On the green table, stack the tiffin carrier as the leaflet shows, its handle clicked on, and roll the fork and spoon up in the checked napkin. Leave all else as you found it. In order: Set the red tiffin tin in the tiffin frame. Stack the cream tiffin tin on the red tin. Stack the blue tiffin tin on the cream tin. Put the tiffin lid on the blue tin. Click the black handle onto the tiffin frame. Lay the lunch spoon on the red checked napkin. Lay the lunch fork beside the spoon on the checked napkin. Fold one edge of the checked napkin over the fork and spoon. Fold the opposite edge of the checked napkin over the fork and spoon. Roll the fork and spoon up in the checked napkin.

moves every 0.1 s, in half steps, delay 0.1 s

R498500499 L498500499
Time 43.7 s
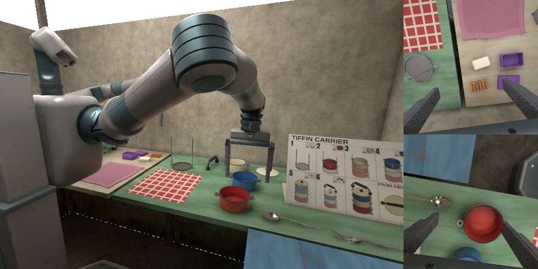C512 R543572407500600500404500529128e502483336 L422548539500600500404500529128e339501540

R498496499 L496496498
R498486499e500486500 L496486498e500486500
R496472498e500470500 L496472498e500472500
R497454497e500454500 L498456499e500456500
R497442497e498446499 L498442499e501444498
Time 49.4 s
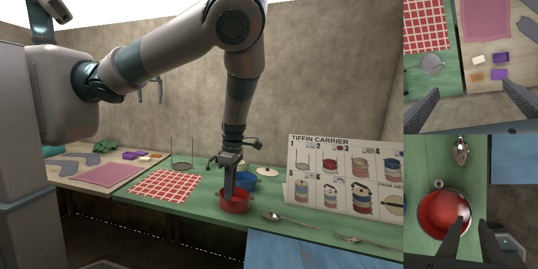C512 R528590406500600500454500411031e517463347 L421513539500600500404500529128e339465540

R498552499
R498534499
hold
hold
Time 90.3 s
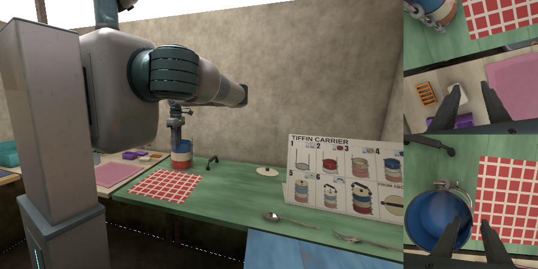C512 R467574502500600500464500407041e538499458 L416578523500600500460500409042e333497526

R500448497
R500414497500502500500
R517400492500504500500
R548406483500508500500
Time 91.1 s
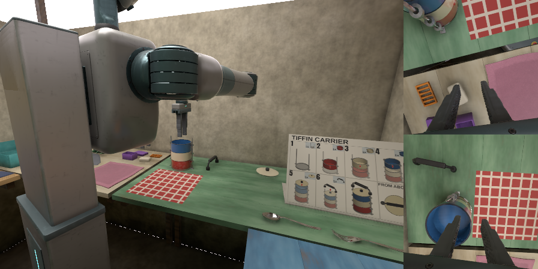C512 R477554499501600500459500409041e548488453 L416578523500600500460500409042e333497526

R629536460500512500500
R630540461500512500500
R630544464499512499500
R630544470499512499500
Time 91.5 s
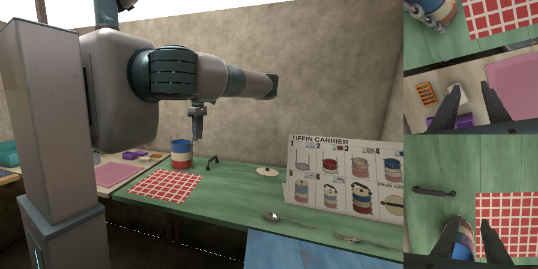C512 R496558494500600500454500411041e564490439 L416578523500600500460500409042e333498526

R630544475499512499500
R630544481500512500500e556518417
R632546485500512500500e549516421
R633544492500512500500e540516430
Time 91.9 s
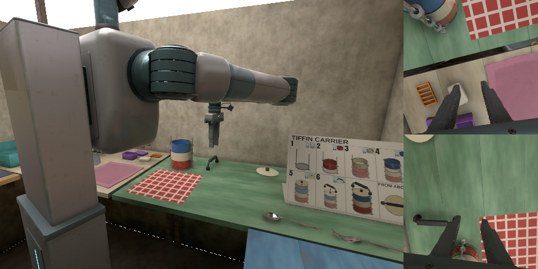C512 R521566489500600500447500415041e575495424 L416578523500600500460500409042e333497526

R633544498500512500500e531516441
R631544505501512499500
R631544511501512499500
R630544518501512499500
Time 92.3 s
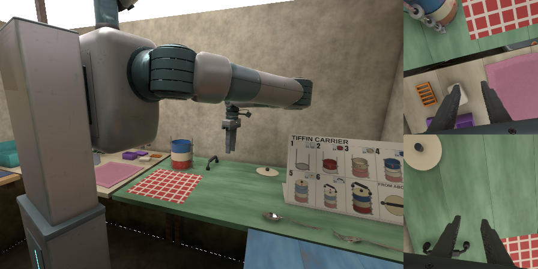C512 R540573488499600499442499419041e581497414 L416578522500600500460500409042e333497526

R631544522501512499500
R630544526501512499500
R629544530501514499500
R627544532500512497500
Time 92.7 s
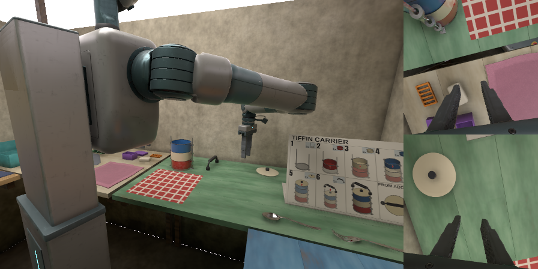C512 R565581492499600499436499424041e582501410 L416578522500600500460500409042e333497526

R624546532500512497500e479520535
R620548530501512499500e474520542
R602548526503510497500
R575544519503508497500
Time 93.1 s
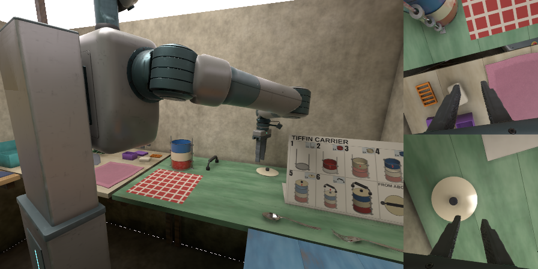C512 R586589498499600499430499428041e579504415 L416578522500600500460500409042e333497526

R544534510
hold
hold
R500502500
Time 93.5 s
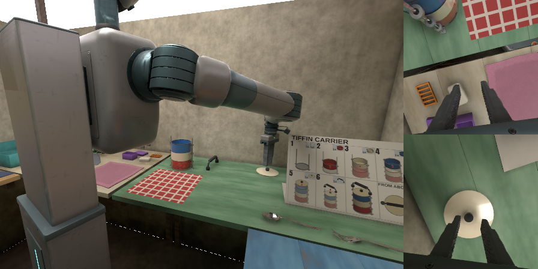C512 R596595500500600500428499431041e576508420 L416578523500600500460500409042e333497526

hold
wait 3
R497500500
hold
hold
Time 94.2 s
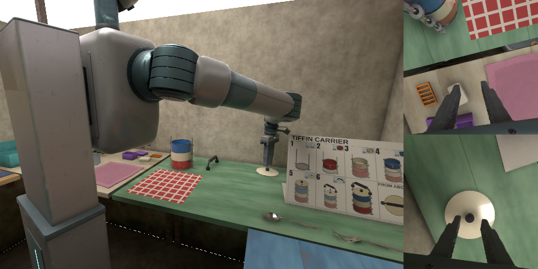C512 R596595500500600500428500431041e576508420 L416578522500600500460500409042e333497526

hold
R501518499
R503534500
R501546499
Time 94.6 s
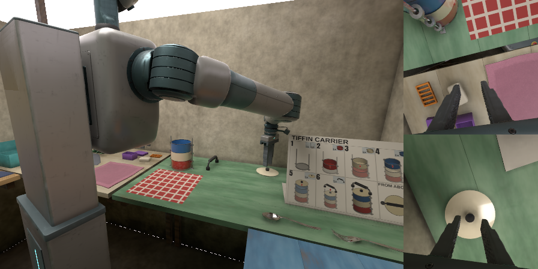C512 R596595500500600500428500431041e576508420 L416578522500600500460500409042e333497526

R501544499
R501530499
hold
hold
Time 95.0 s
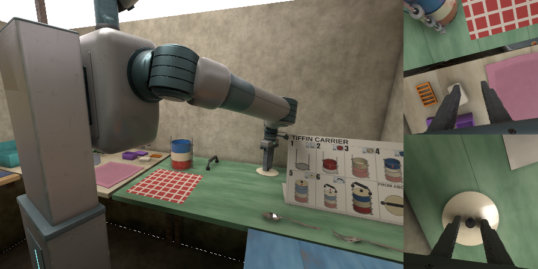C512 R596603501500600500428500431041e574512422 L416578523500600500460500409042e333497526

hold
hold
R499500499500500500460
R499500499500500500460
R499500499500500500469
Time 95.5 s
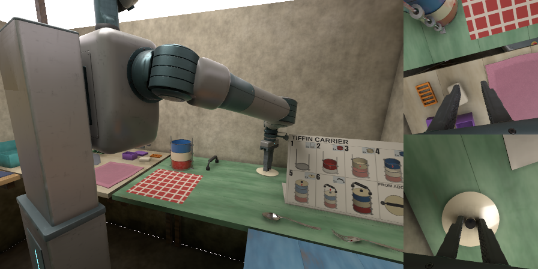C512 R597603501500600500428500431020e573513422 L416578522500600500460500409042e333497526

hold
R497492497
R494480497
R479458501
R453436504
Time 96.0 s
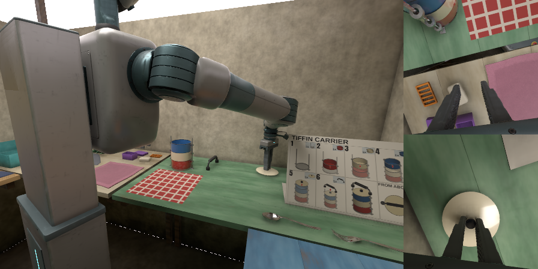C512 R596601501500600500428500431020e574512421 L416578523500600500460500409042e333497526

R426420508e518452487
R405414509
R397414509
R392416511
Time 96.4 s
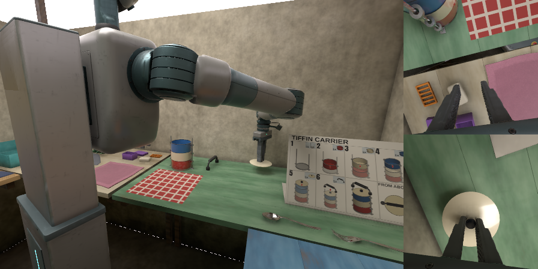C512 R586590502501600500428501431020e577505419 L416578522500600500460500409042e333497526

R391418512
R388418512
R387420511e489458528
R387422511e486454531
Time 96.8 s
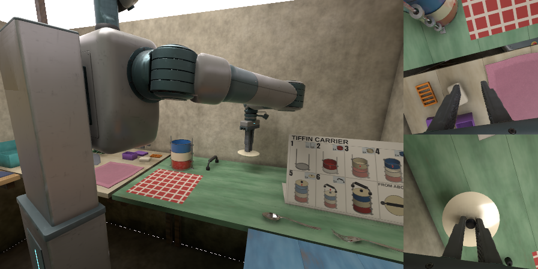C512 R566574504501600500428501431020e577499420 L416578522500600500460500409042e333497526

R385426512
R383432512
R380438512
R377442512
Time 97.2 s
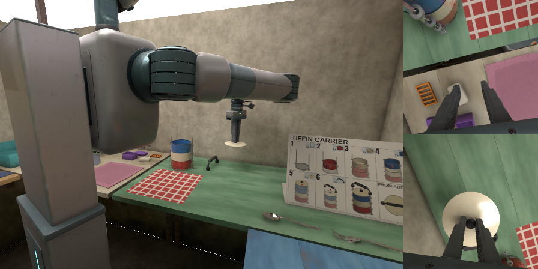C512 R547562507501600500428501431020e575492425 L416578522500600500460500409042e333498526

R373450513
R370458513e453472558
R368466515
R367474513
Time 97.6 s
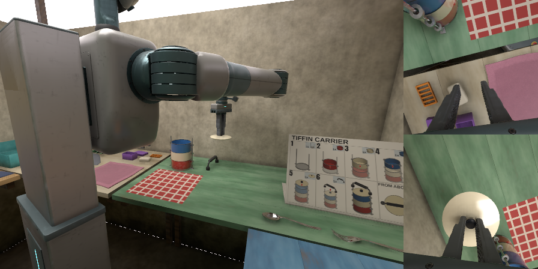C512 R526554509501600500428500431020e568487434 L416578523500600500460500409042e333498526

R366482512
R364488513
R364492513
R364496513
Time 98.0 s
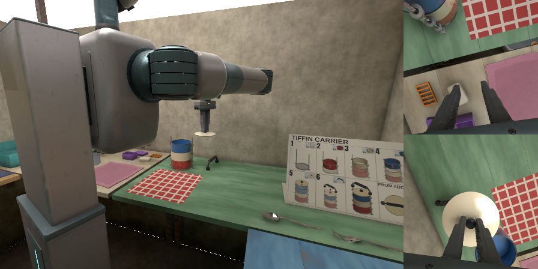C512 R503551512501600500428500431020e558485445 L416578523500600500460500409042e333498526

R367498513e418498562
R370500513e412494559
R385500512 Le500502500
R412500508
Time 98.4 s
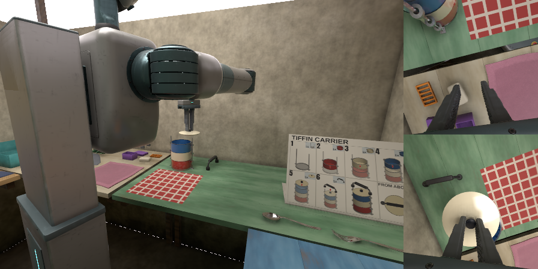C512 R481550515501600500428500431020e544484456 L416578523500600500460500409042e333497526

R445498504
R475502500
hold
R499500499
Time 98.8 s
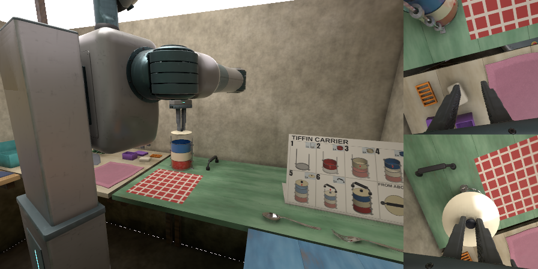C512 R472550516501600500428500431020e536483460 L416578523500600500460500409042e333498526

hold
hold
R500512497
R499526499
R497542497
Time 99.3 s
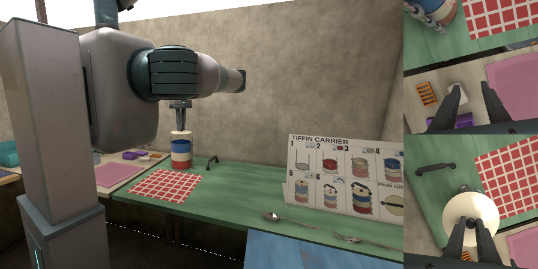C512 R472550516500600500428500431020e536483461 L416578523500600500460500409042e333498526

R497548497
R499552496
R499550496
R500544497
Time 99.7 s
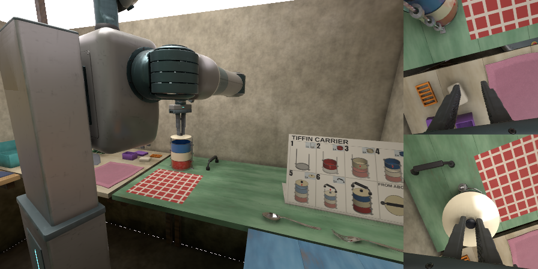C512 R471558516500600500428500431020e535488461 L416578523500600500460500409042e333498526

R500534497
R501522496
hold
hold
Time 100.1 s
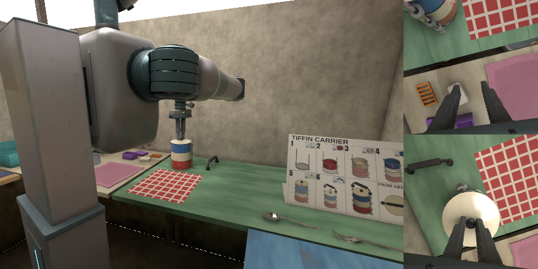C512 R471564516500600500428500431020e535492461 L416578523500600500460500409042e333498526

R500502497500500500520
hold
hold
hold
